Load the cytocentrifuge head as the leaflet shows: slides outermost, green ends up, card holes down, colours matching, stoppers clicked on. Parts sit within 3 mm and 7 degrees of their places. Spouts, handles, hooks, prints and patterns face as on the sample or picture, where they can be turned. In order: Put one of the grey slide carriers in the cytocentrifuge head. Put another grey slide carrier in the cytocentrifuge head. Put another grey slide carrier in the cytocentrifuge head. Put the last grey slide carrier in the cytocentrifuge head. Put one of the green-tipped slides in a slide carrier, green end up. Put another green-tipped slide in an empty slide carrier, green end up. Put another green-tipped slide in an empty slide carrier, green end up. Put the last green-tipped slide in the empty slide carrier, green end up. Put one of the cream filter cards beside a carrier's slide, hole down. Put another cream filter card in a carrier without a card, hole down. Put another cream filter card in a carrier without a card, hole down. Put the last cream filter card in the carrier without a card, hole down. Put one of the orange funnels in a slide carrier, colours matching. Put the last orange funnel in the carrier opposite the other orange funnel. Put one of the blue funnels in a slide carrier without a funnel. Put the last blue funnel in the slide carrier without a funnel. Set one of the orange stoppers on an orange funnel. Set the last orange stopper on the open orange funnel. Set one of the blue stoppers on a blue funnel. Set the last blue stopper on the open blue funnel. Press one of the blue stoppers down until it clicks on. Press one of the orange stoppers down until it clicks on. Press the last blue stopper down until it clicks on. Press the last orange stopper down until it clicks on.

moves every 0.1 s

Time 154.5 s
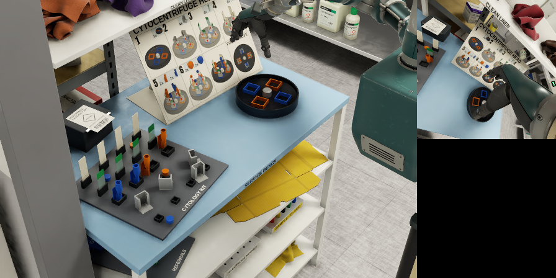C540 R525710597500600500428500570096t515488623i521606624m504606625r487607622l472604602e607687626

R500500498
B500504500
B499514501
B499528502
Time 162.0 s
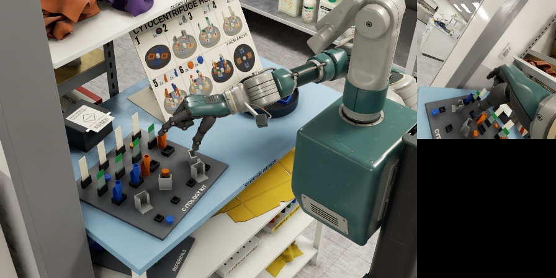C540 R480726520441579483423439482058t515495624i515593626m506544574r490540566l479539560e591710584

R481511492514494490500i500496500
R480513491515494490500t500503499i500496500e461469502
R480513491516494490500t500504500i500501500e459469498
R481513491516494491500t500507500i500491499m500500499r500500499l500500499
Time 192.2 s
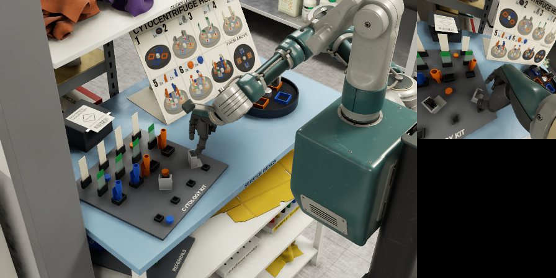C540 R488760555475597491470501595029t515516624i515577626m507544574r490540566l479539560e570689584

R497509493
R500505499
R500504500
R500502499500500500500
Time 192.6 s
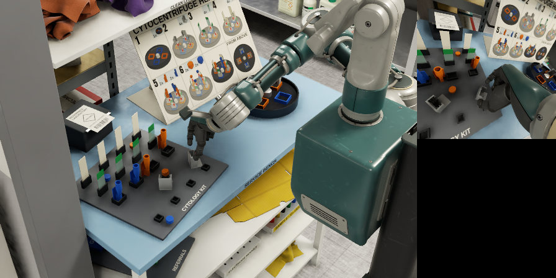C540 R487762554475596491471501596029t515516624i515577626m507544574r490540566l479539560e568692583

hold
hold
R500507498500500501500t500502500i500498500
R500515498t500505500i500494500
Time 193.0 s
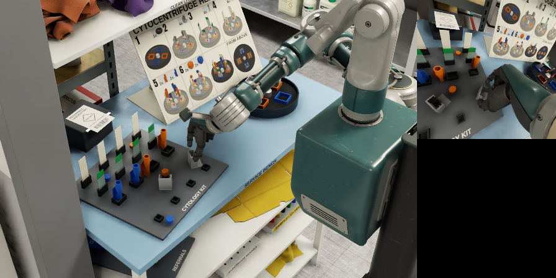C540 R487765554474596491472501596027t515517624i515576626m507544574r490540566l479539560e568692583

R500517498t500505500
R500511499t500505500i500494500
R500506499t500504500i500494500
Rt500504500i500494500
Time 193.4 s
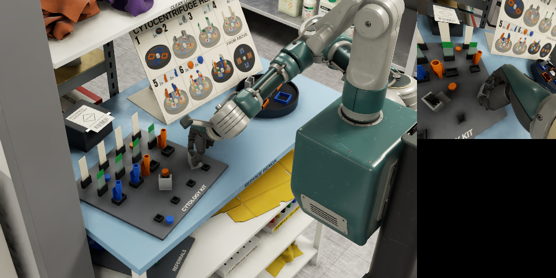C540 R487769554474596491471501596018t515523625i515569626m507544574r490540566l479539560e568696583

Rt500501500i500496500
Rt500504499i500495499
Rt500509498i501491497m500500497r500500498l500500498
R501498499t501512497i502488496r500500497l501500497
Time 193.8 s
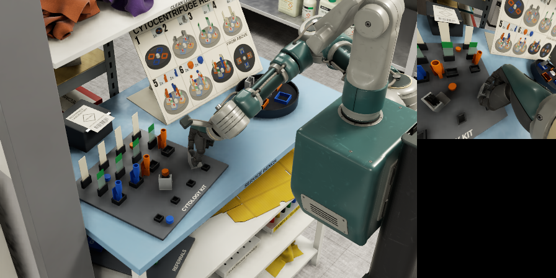C540 R487769554474596491471501596017t515523624i515567625m507544572r490540565l478539559e568696583

R501495499i502489497m500500497r500500497
R500488499t501513497i502488497m500500497r500500497l501501497e500490501
R499480498m500500497r500500497
R504476505500498500500m500500497l500500498
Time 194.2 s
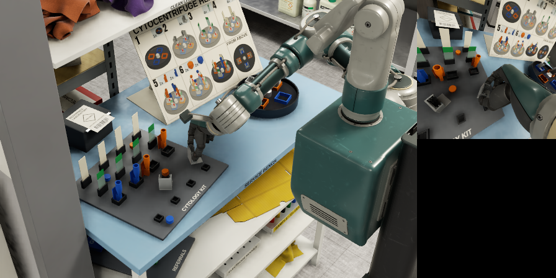C540 R487763554474596491471501596016t515524624i515567625m507544569r490540561l479540555e568693583

R514479517499493499500m500500497r500500497l500500498
R524485531499488498500
R530490539499485497500t501512498m500500497r500501497l500501498
R532493543499484497500
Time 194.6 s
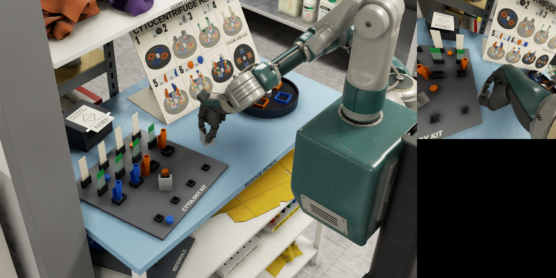C540 R495758564478597487459503591016t515524624i515567625m507544566r490541558l479540553e586688587

R532495543499484497500
R532496544500484496500m500501498r500501499l500501499
R533496544500483496500
R532496544500483497500e542486491
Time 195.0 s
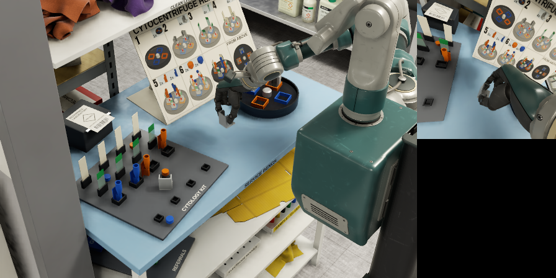C540 R508757582486597481440507579017t515524624i515567625m507545563r490542557l478541552e609685585

R533496543500484497500r499501499
R532496542501484496500
R533498542501483496500
R532498542501483496500
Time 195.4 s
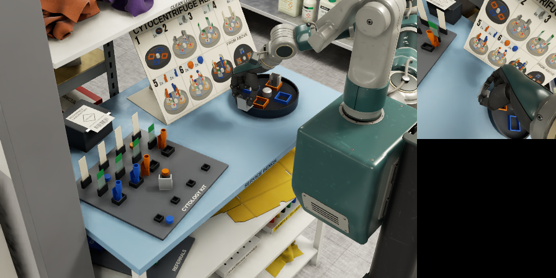C540 R523756602496598479422510562017t515524624i515567625m507545563r489543556l478542551e621682582

R531500541501484497500
R526502534501486497500
R520506524501489498500
R512508513501493498500
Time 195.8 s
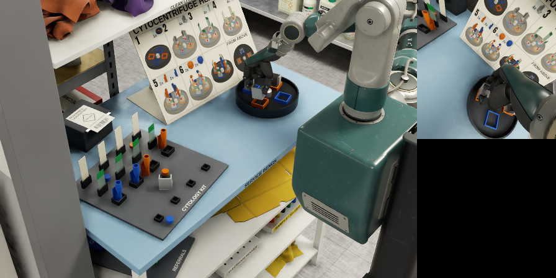C540 R532757614502598479414512549017t515524624i515567625m507545563r489543556l478542551e625683581

R506508505
R502506500500499499500
R500504498
hold
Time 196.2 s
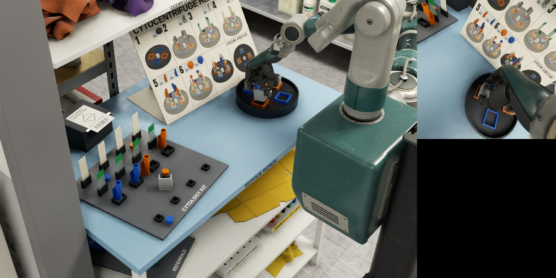C540 R534760616504598479412514546017t515524624i515567625m507545563r489543556l478542551e624684581

hold
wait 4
R499501499
R498503499501501499500
R498504499501502498500
